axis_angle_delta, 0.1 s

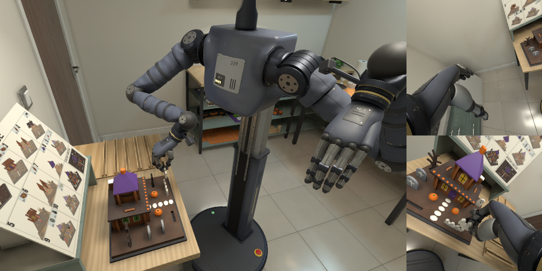R 342 -105 120, 0 -1 -100, 92 -40 0, 1, tips 15 38 124, 23 54 126, 6 54 124, -10 43 56, -22 42 51. L 288 426 438, 0 0 -100, -100 0 0, 96, tips 15 12 123, 21 -106 124, 4 -106 125, -13 -107 122, -28 -104 102. Base. Camera 720 514 731, -58 -61 -54, -73 68 3

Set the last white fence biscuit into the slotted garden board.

right position: 2.6 5.5 0.1; rotation: 0.17 -0.78 -0.61 0.3; gripper: 0.0; thumb: 0.2 1.1 -0.3; index: -0.1 -0.6 -0.3; middle: -0.1 -0.4 -0.2; ring: 0.0 0.0 0.0; little: 0.0 0.0 0.0
left position: 0.0 0.0 0.0
base: 0.0 0.0 0.0
